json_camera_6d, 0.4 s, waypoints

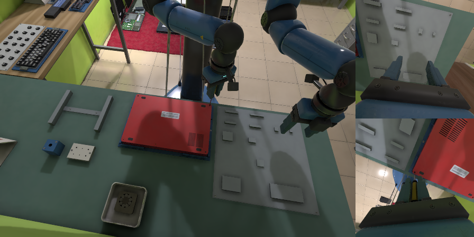R 128 -93 674, -1 51 86, -89 38 -24, 18. L 359 35 566, -1 52 85, 99 14 -7, 63. Base. Camera 633, 2 -52 -86
{"right": {"position": [0.128, -0.093, 0.674], "rotation": [0.449, 0.771, -0.452, -0.893, 0.380, -0.240], "gripper": 0.018}, "left": {"position": [0.359, 0.035, 0.566], "rotation": [0.157, -0.843, 0.514, 0.987, 0.141, -0.071], "gripper": 0.063}, "base": [0.000, 0.000, 0.000]}

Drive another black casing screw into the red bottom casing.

{"right": {"position": [0.128, -0.092, 0.676], "rotation": [0.449, 0.770, -0.453, -0.893, 0.380, -0.240], "gripper": 0.000}, "left": {"position": [0.359, 0.035, 0.566], "rotation": [0.157, -0.843, 0.514, 0.987, 0.141, -0.071], "gripper": 0.063}, "base": [0.000, 0.000, 0.000]}
